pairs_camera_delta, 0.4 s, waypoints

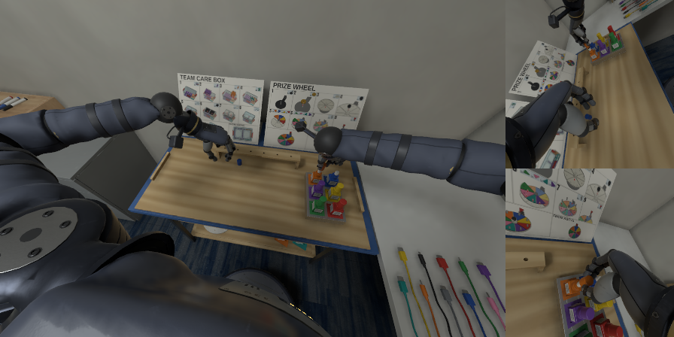R 259 -14 622, 0 59 80, 76 -52 39, 14, tips 15 31 124, 24 60 125, 6 61 125, -10 43 56, -22 42 51. L -109 -38 579, 0 61 80, -98 17 -13, 25, tips 15 -27 124, 24 -67 126, 6 -67 125, -10 -40 66, -21 -39 60. Base. Head 23 53. Camera 629, 0 -61 -79

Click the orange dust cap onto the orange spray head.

R: position x=+0 y=+12 z=+16 rotation rx=+0.0 ry=-0.1 rz=+0.0 grip=-14 thumb thumb_x=+1 thumb_y=+13 thumb_z=-4 index index_x=-1 index_y=-6 index_z=-2 middle middle_x=+0 middle_y=-6 middle_z=-2 ring ring_x=+0 ring_y=+0 ring_z=+0 little little_x=+1 little_y=-1 little_z=+1 | L: position x=+0 y=+0 z=+1 thumb thumb_x=+0 thumb_y=+0 thumb_z=+0 index index_x=+0 index_y=+0 index_z=+0 middle middle_x=+0 middle_y=+1 middle_z=+0 ring ring_x=+0 ring_y=+0 ring_z=+0 little little_x=+0 little_y=+0 little_z=-1 | base forward=+0 left=+0 turn_left=+0.0
